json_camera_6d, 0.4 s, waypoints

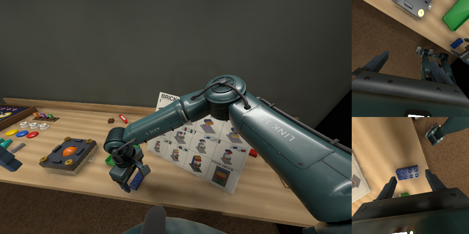R -159 234 457, 1 80 60, -33 57 -76, 76. L -435 117 269, 1 80 60, 99 -9 10, 110. Base. Camera 1355, 0 -80 -59
{"right": {"position": [-0.159, 0.234, 0.457], "rotation": [0.946, 0.191, -0.264, -0.326, 0.567, -0.757], "gripper": 0.076}, "left": {"position": [-0.435, 0.117, 0.269], "rotation": [-0.138, -0.596, 0.791, 0.990, -0.090, 0.104], "gripper": 0.110}, "base": [0.000, 0.000, 0.000]}

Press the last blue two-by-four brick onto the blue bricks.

{"right": {"position": [-0.157, 0.251, 0.478], "rotation": [0.943, 0.196, -0.270, -0.334, 0.565, -0.754], "gripper": 0.074}, "left": {"position": [-0.435, 0.117, 0.269], "rotation": [-0.138, -0.596, 0.791, 0.990, -0.090, 0.105], "gripper": 0.110}, "base": [0.000, 0.000, 0.000]}
